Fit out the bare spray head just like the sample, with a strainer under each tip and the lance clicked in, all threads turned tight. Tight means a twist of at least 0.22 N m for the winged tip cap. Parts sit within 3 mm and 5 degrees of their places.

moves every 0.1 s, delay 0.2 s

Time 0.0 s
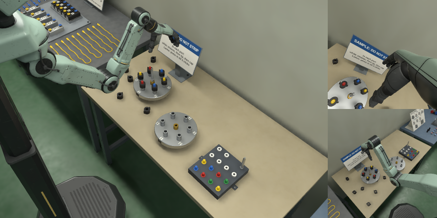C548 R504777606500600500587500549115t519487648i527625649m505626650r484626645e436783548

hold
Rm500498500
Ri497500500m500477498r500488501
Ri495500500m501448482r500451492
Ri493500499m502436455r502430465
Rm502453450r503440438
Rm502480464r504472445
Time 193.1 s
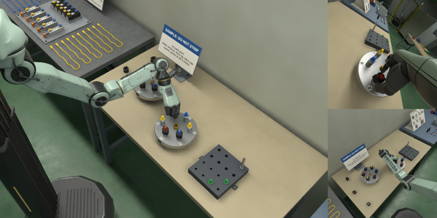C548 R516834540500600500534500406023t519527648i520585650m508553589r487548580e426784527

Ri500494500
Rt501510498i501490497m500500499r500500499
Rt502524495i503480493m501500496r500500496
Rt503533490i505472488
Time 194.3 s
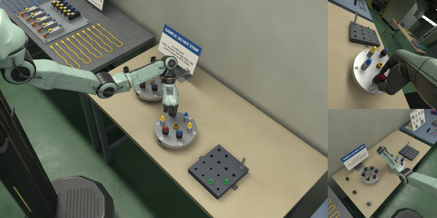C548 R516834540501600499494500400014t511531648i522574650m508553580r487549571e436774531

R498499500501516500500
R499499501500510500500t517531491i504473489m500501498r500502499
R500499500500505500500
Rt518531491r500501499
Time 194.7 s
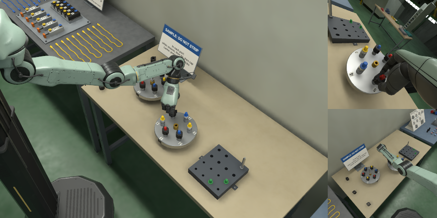C548 R515834540500600500468500405013t510531648i521574650m508553577r487550568e445761533

R502499500
hold
R500500500500500500500
Rt519531490
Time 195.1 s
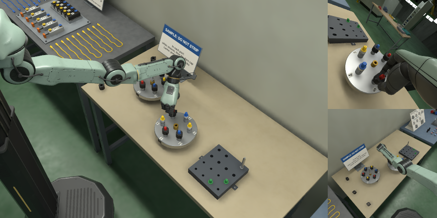C548 R515834541500600500466500406014t512531648i521574650m508554576r487552567e447758534

hold
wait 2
Rt510517496i502485495
Rt501502500i500498500
Rt500499500i500501500
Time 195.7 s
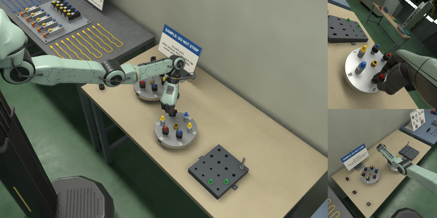C548 R515834541500600500466499406014t514531648i521574650m508554576r487551567e446758534

hold
Rt502500500
Rt502499500i500501500
Rt502496500i499504500
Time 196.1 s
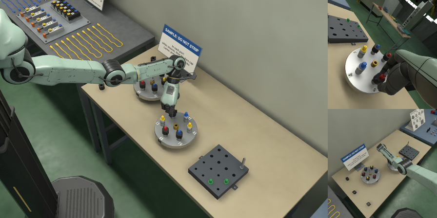C548 R515834541500600500466500406017t512529648i521576650m508554576r487551567e447758534

Rt505493500i498511499m500499506r500498505
Rt507490501i498513500m500499505r500498506
Rt505494500i499510500m500498509r500500508
Rt503499500m500499508r500499507
Rt501502500r500499506
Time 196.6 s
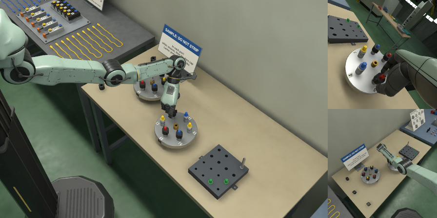C548 R515834541500600500465500406028t516522648i520586649m508553580r487550571e447758534

Rm500501504
hold
Rr500500501
hold
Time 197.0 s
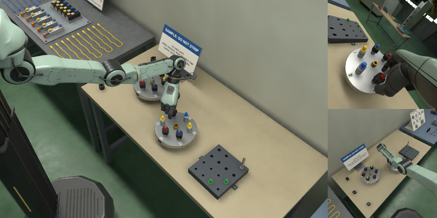C548 R515834541500600500465500406031t519521648i519590650m508552588r487549579e447758534

hold
R501500500500493500500
R501500500500486500500
R500500500500483500500
R500500500500482500500
R500500500500482500500
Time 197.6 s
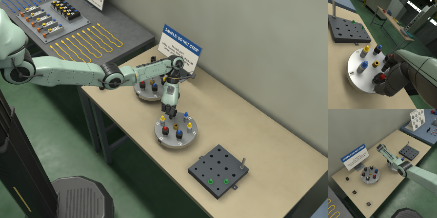C548 R516834541500600500476500403031t519522648i519591650m508553589r487549580e443764533

R500500499500480500500
R501500499500474499500
R500500500500470499500
R499500500500467500500
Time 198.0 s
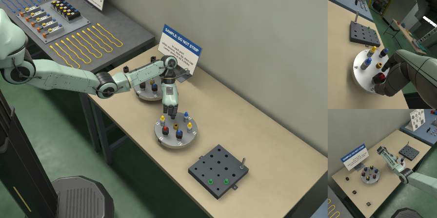C548 R516834540499600500505500400031t519522648i519591650m508553589r487549580e435775530

R500501500500463500500
R501501500500460499500
R501501500500461499500
R500500499501462500500
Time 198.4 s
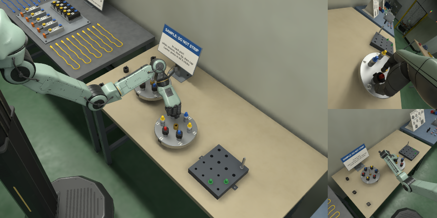C548 R516834540499600500553500415031t519522648i519591650m508553589r487549580e422789523

R500500500501463500500
R500501500501465499500
R500501500501465499500
R501500500501466500500
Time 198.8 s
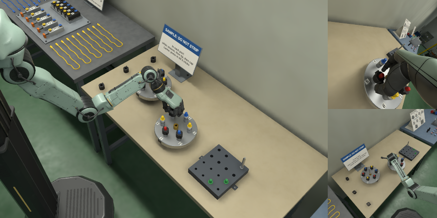C548 R516834540499600499591500459031t519522648i519591650m508553589r487549580e411798514

R501500500501467500500
R501501500501468500500
R500501500501468501500
R500500501501468501500
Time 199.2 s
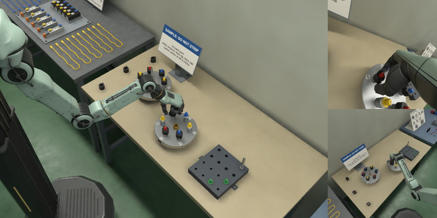C548 R516834540500600499599500511031t519522648i519591650m508553589r487549580e408801507

R501500501501468501500
R501500500501467501500
R500500500501466501500
R500500500502467501500
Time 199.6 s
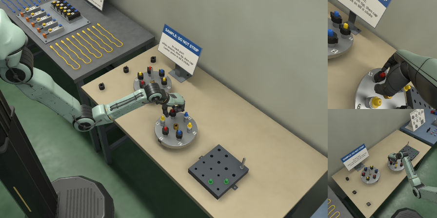C548 R516834541500600498582501557031t519522648i519591650m508553589r487549580e413799503

R500500500502478501500
R501500500501491501500
hold
hold
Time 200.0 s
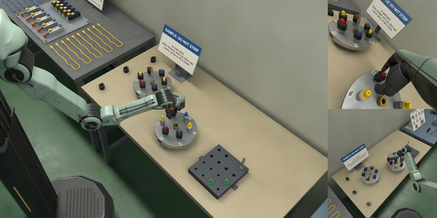C548 R516834541501600500549500587031t519522648i519591650m508553589r487549580e422794501

Rt500501500
Rt500504500i500496500
Rt500508500i501493500
Rt500510500i501490500
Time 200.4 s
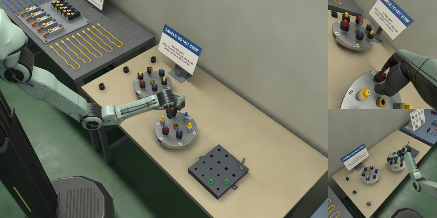C548 R516834541500600500547500588031t519522648i519591650m508553589r487549580e422793501

Rt500511500i501489500
Rt500510500i501489500
Rt500501499i500496499
R499500499t501510497i502487496m500500497r500500497
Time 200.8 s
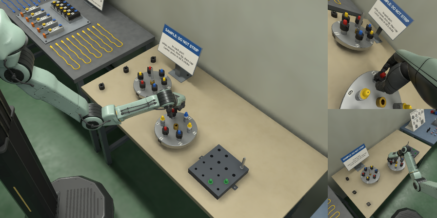C548 R516834541500600500547500588017t519532649i520583650m508553589r487549580e423793501

Rt502522492i504476491m500500496r500500496
Rt503525491i505472490
R499499499500501500500t503527491i505470490m500500496r500500497
R499499499500509500500m500500496r500500497
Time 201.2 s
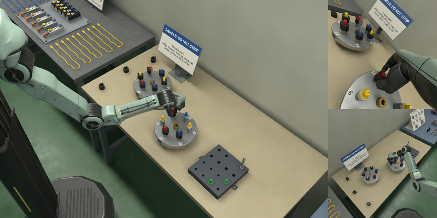C548 R516834541500600500547500588013t519534648i520581650m508553587r487549577e422794501

R499499499500519500500r500500497
R499499499499525500500m500500496r500500497
R500499498499527500500t507527491r500501497
R501499498500527500500m500500496r500501497
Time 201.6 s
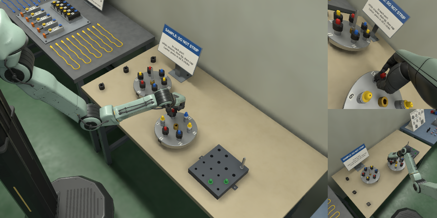C548 R516834541500600501559500581013t517535648i521580650m509553582r487549573e419796501

R500499497500527500500
R500499497499521499500t514527491i504472490m500501497r500501497
R501499497499514499500
R500500499500494501500t516527491r500501498
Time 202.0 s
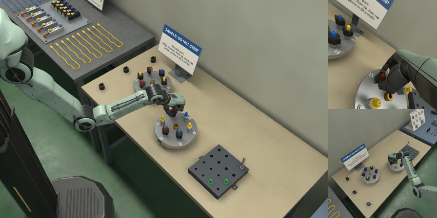C548 R516834542499600501586500552012t511535647i522580650m509553578r487550570e412799503

hold
Rt517527491i501472490r499501500
R499500500500501500500
hold
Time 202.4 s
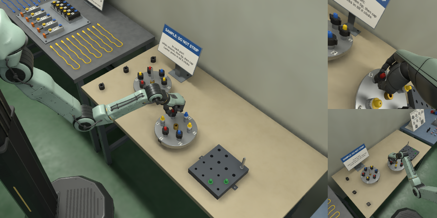C548 R516834541499600501586500552013t513535647i524579650m509554576r487551567e412799503

R499500500500507500500t517528490i502473490
R499500499500517500500
R499499499500524500500t518529490i503474491
R500499498499527500500
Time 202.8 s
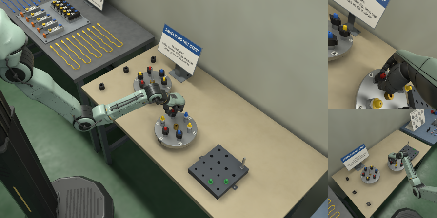C548 R516834542499600501587500549013t513534647i521579650m509554576r486552568e411800504

R500500498499527500500t520529490
R499500498500527500500
R499500497500524500500
R500500497499518500500t522530490
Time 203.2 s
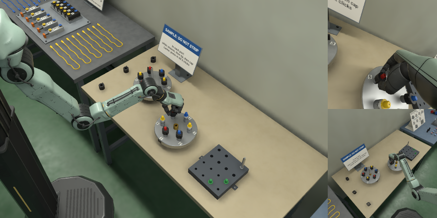C548 R516834542499600501599500516014t512534647i521579650m509554576r486552568e408801507

R499500497499513501500
R499500497499512501500
R500500499500499500500
hold
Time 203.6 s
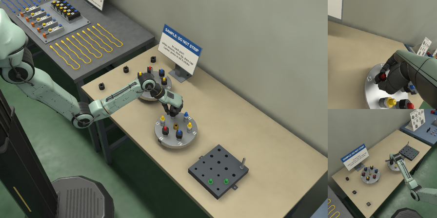C548 R516834542500600502600500493013t512534647i522579650m509554576r486552568e408800509

hold
hold
hold
Rt515523493i502480494
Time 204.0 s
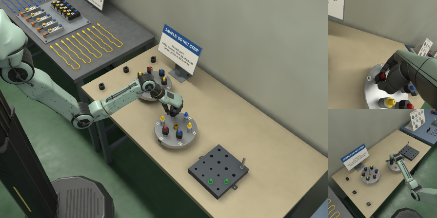C548 R516834542500600502600500496014t513534648i521579650m509554576r486552568e408800509

Rt506508499i500493499
Rt500499500i500501500
hold
Rt502499500i499501500
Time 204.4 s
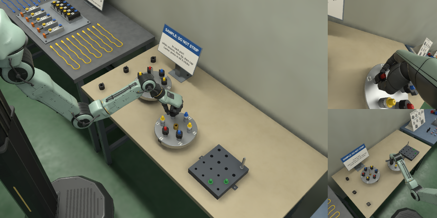C548 R516834542500600502600500496015t512533648i522580650m509554576r486552568e408800509

Ri499501500
Rt503497500i499504500
Rt505492501i498508500m500499504r500499503
Rt508491501i497510500m500499507r500499506
Rt510493501i496510500m500500507r501499506
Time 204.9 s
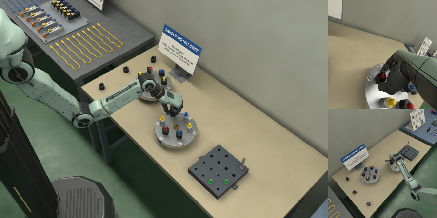C548 R516834542500600502600500494017t511531647i522581650m509554576r486552568e408800509

Rt506498501i497508500m499500507r501499507
Rt501502500i499501500m499500506r500499506
Ri501497500m500499505r500498505
Ri501495500m500500503
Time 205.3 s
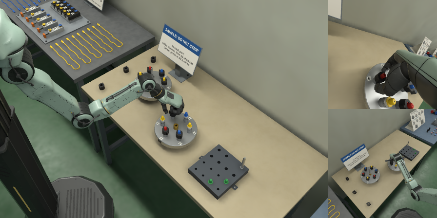C548 R516834542500600502600500494031t521522649i519591650m508553584r487550575e408800509

Rm500500502
Rt500502500
Rt500506499i500494499r500500499
Rt501514497i502486497m500500496r500500497
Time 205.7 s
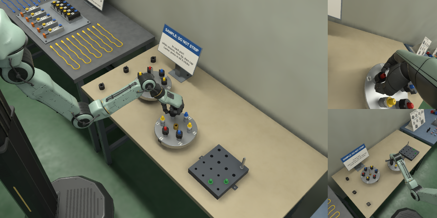C548 R516834542500600502600500494027t519524649i520588650m508553589r487548580e408800509

R500498500t501513498m500500497
R500493500t500503500i500497500m500499500r500500501
R499486501t500498500i499502500m500500503
R496474503
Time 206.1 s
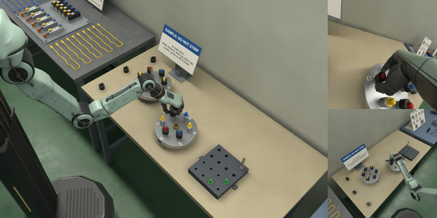C548 R516834542500600502600500494024t519526648i520586649m508552586r487548577e408800509

R489467507
R475472517i500501500
R464480526t500499500
R457489531
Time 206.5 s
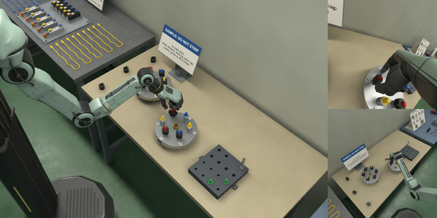C548 R514825543501600502600500494026t519525648i520588650m508552589r487548579e409800510

R454495532
R453499532499500501500
R453502532
R453505533500501501500
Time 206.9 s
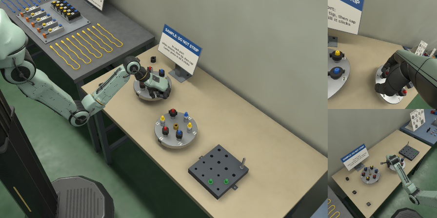C548 R497818556501600502600499493027t519524648i520589650m508552589r487548579e401802514

R454507533
R454509533
R454510532499500501500
R454511531
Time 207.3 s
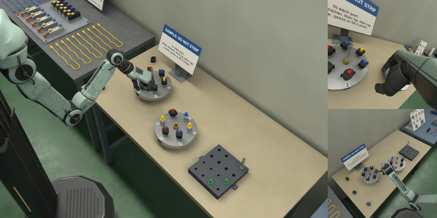C548 R477820571501600502600499492027t519524648i520589650m508552589r487548579e391805517

R455512531
R455512532
R456513532500501501500
R456515531
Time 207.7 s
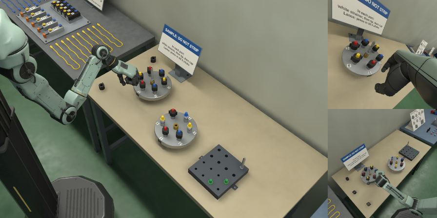C548 R457824586501600500600499492027t519524648i520589650m508552589r487548579e383806519

R456516531
R457518530
R458520529500500501500
R460523528
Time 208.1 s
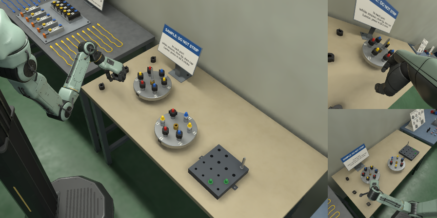C548 R437830600501600500600499491027t519524648i520589650m508552589r487548579e378805524

R463525526
R472526519500500501500
R483524513
R492519506
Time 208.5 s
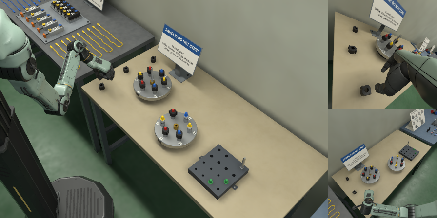C548 R420841613501600500600499491027t519524648i520589650m508552589r487548579e373803530

R498513501
R500507499
hold
hold
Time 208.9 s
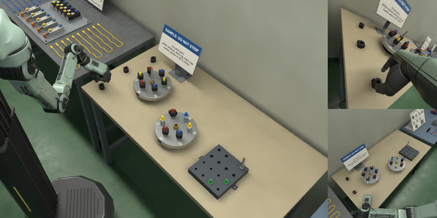C548 R415849617501600499600499490027t519524648i520589650m508552589r487548579e372803531

hold
R496506496
R493512493t501501500
R495516495
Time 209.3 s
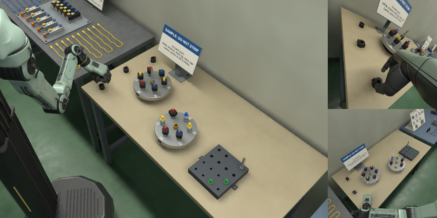C548 R415850617500600500600500490027t519524648i520589650m508552589r487548579e372803531

R498516499t500505500i500496500m500500499r500500499
R499512500500500501500t500502500i500498500m500500501r500500501
R500506500t500504500i500495500m500500501
Ri500493500r500500501
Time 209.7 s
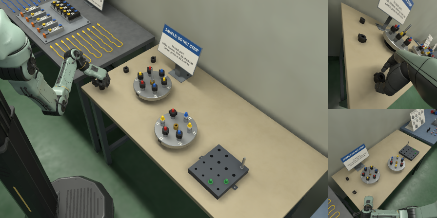C548 R413857615500600500600500491024t520527648i520587650m508552589r487548579e371804529

Rt500503500i500497500
Rt500503500i500496500
R500500500i501496500
Rt500503500
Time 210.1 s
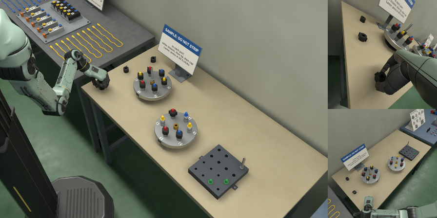C548 R413858615500600500600500491019t520529648i520582650m508552590r487548580e371804529

R500499500t500499500i499500500
R500494500t500504499i500497499m500500499r500500499
R502488498500499500500t501509498i501492498m500499496r500500496
R509479493500496500500t501511498i502490498
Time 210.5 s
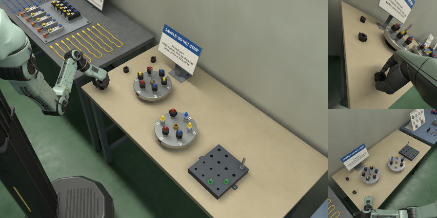C548 R413857615500600500600500491017t520530648i520581650m508552590r487548580e371804529

R518472487500493500500i501491498m500500496r500500496
R528469479500491500500t500510498i501490498m500500496r500500497
R534471474500490500500m500500496r500500497
R538474471500488500500m500500496r500500497
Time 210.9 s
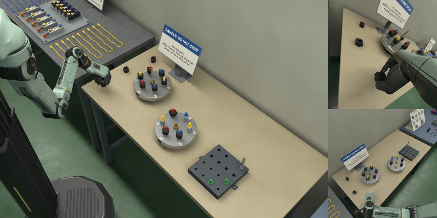C548 R418847611500600500600500498014t520532648i521579650m508552585r487548575e372805525

R540477470500487499500t501510498m500500496r500501497
R541479469500486499500
R541480469500486500500m500500496r500501497
R541482469500486500500
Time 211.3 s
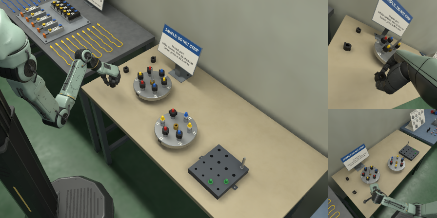C548 R435836598499600500598500517014t520532648i520579650m508552580r487549572e375808514

R541484468500485499500
R541485469500484499500m500502499r500501498
R541485470500484499500
R540486470500485499500
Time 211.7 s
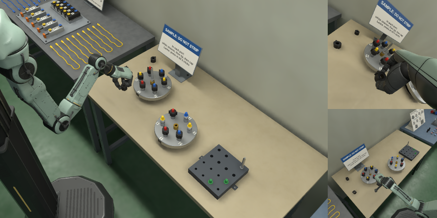C548 R453828583499600500592501540014t520532648i520579650m508552577r487550569e378809508

R541487469500485499500r500501499
R541488469499484499500
R542488468499484499500
R543489467500484500500
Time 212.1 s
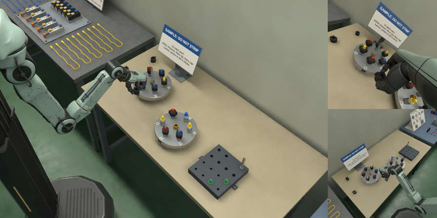C548 R471822569500600500579500561015t520532648i520579650m508554576r486551567e385808506

R544490467500484500500
R544491467500484500500
R543491468499484500500
R543492467499485500500
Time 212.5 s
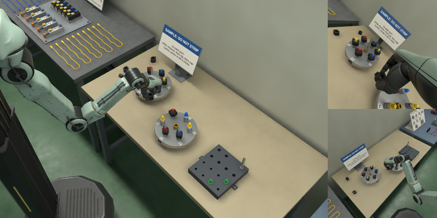C548 R490817554500600500561500579015t520532648i520579650m508554576r486551567e401804505

R543494467500485500500
R543496468500486499500
R542497468500487499500
R539499470500489500500
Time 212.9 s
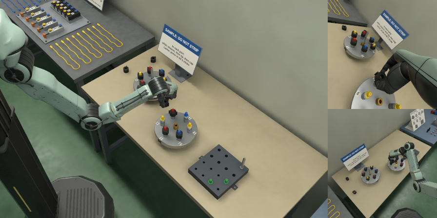C548 R508815539499600500540500591015t520532648i520579650m508554576r486551567e421794501

R536501473500491500500
R532503476500491499500
R527507479500493499500
R523510483499495499500
